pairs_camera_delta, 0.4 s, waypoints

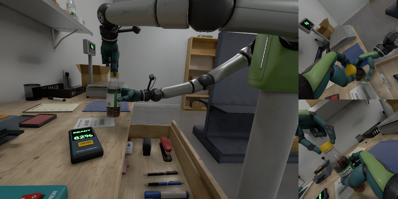R -163 -10 635, -60 32 -73, -80 -33 51, 51, tips 16 12 125, 21 80 125, 5 77 125, -12 74 122, -28 76 110. L -159 -120 609, -5 98 20, 21 21 -95, 31, tips 19 -23 124, 23 -71 125, 5 -68 125, -10 -43 56, -22 -42 51. Camera 376, 6 -98 -21

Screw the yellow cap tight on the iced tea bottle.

R: position x=+2 y=+0 z=+1 rotation rx=+0.4 ry=-1.7 rz=-0.8 grip=+3 thumb thumb_x=+0 thumb_y=-2 thumb_z=+0 index index_x=+0 index_y=+1 index_z=+0 middle middle_x=+0 middle_y=+1 middle_z=+0 ring ring_x=+0 ring_y=+2 ring_z=+0 little little_x=+0 little_y=+2 little_z=+0 | L: position x=+1 y=+1 z=+0 rotation rx=+0.2 ry=-3.0 rz=-0.6 grip=+3 thumb thumb_x=+0 thumb_y=+1 thumb_z=+0 index index_x=+0 index_y=-2 index_z=+0 middle middle_x=+0 middle_y=-2 middle_z=+0 ring ring_x=+0 ring_y=+0 ring_z=+0 little little_x=+1 little_y=+1 little_z=+0
